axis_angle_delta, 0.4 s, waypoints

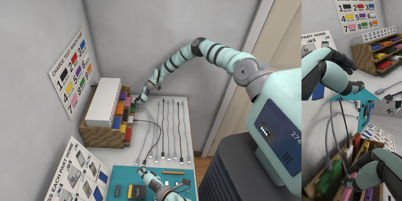R 443 -544 86, 74 -19 -65, 25 97 0, 1, tips 13 29 104, 13 49 105, 5 37 57. L 450 -99 142, 3 -72 -69, -78 42 -47, 26, tips 13 -20 104, 18 -58 105, 4 -58 105. Base. Camera 505 225 875, -14 -69 -71, -98 19 0

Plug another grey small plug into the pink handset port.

right position: 0.8 -0.2 0.4; gripper: 0.0; thumb: 0.2 2.2 -0.9; index: 0.4 -2.1 -0.9; middle: 0.0 0.0 -0.3
left position: 0.0 0.1 0.0; gripper: 2.6; thumb: 0.0 0.0 0.0; index: 0.0 0.0 0.0; middle: 0.0 0.1 0.0
base: 0.0 0.0 0.0
